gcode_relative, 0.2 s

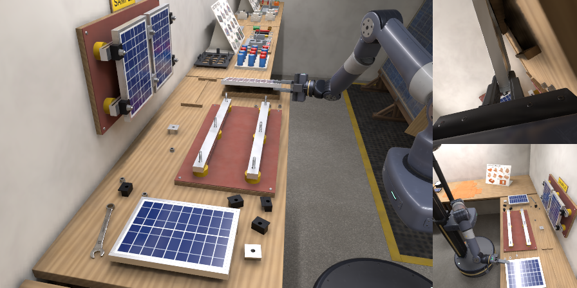R 502 -531 70, 97 -21 -7, -1 28 -96, 18. Base. Camera 496 846 604, 16 -84 -52, -98 -19 1

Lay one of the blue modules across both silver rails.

G91 G1 X-0.5 Y-0.1 Z0.6 A0.1 B-0.1 C-0.2 S0.0
